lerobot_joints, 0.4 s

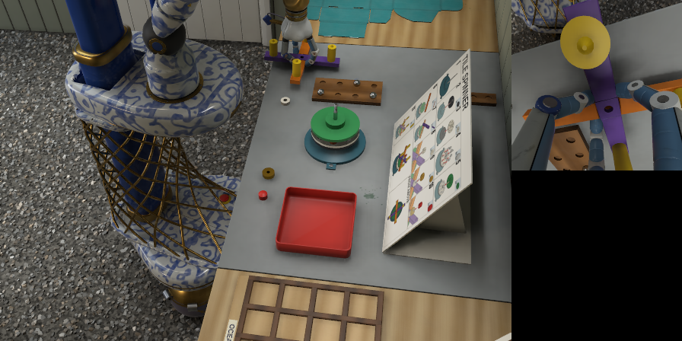R joints -13 28 40 124 -29 38 12, 308 269 33, -1 -1 -100, 47 88 -2, 33, tips 0 -10 145, 27 17 145, -28 15 146. Torso joints 496. Base. Camera 983 -1106 1228, -36 58 -73, 89 46 -7
{"j1.pos": -13.0, "j2.pos": 27.6, "j3.pos": 40.2, "j4.pos": 124.4, "j5.pos": -29.0, "j6.pos": 38.3, "j7.pos": 11.9, "grip.pos": 23, "thumb_x.pos": 0.0, "thumb_y.pos": -10.2, "thumb_z.pos": 145.0, "index_x.pos": 26.8, "index_y.pos": 16.7, "index_z.pos": 145.2, "middle_x.pos": -27.6, "middle_y.pos": 15.3, "middle_z.pos": 145.7, "t1.pos": 495.8, "forward.pos": 0.0, "left.pos": 0.0, "turn_left.pos": 0.0}

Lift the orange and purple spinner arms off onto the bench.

{"j1.pos": -15.0, "j2.pos": 29.5, "j3.pos": 37.7, "j4.pos": 125.3, "j5.pos": -31.7, "j6.pos": 35.2, "j7.pos": 14.1, "grip.pos": 13, "thumb_x.pos": 0.0, "thumb_y.pos": 12.5, "thumb_z.pos": 130.2, "index_x.pos": -5.1, "index_y.pos": -2.3, "index_z.pos": 126.2, "middle_x.pos": 6.6, "middle_y.pos": -5.3, "middle_z.pos": 124.7, "t1.pos": 495.9, "forward.pos": 0.0, "left.pos": 0.0, "turn_left.pos": 0.0}
